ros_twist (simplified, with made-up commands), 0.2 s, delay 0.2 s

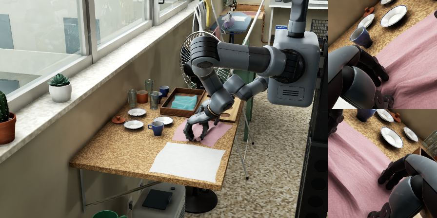R 388 -63 16, 1 3 -100, 100 8 2, 52, tips 17 12 123, 27 81 124, 6 81 124, -16 81 121. L 406 101 17, 3 -3 -100, -100 3 -3, 25, tips 17 -25 123, 25 -67 125, 6 -67 124, -14 -66 121. Base. Camera 91 1618 794, 27 -88 -39, -96 -29 0

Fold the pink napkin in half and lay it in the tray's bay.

right_twist: {linear: {x: 0.002, y: 0.001, z: 0.003}, angular: {x: 0.00, y: 0.00, z: 0.00}}
right_gripper: {position: 0.052}
right_thumb: {thumb_x: 0.000, thumb_y: 0.000, thumb_z: 0.000}
right_index: {index_x: 0.000, index_y: 0.000, index_z: 0.000}
right_middle: {middle_x: 0.000, middle_y: 0.000, middle_z: 0.000}
right_ring: {ring_x: 0.000, ring_y: 0.000, ring_z: 0.000}
left_twist: {linear: {x: 0.000, y: -0.002, z: 0.000}, angular: {x: 0.00, y: -0.01, z: 0.00}}
left_gripper: {position: 0.000}
left_thumb: {thumb_x: -0.002, thumb_y: -0.007, thumb_z: -0.002}
left_index: {index_x: 0.000, index_y: 0.007, index_z: 0.001}
left_middle: {middle_x: 0.000, middle_y: 0.007, middle_z: -0.001}
left_ring: {ring_x: 0.000, ring_y: 0.000, ring_z: 0.000}
cmd_vel: {linear: {x: 0.000, y: 0.000}, angular: {z: 0.00}}
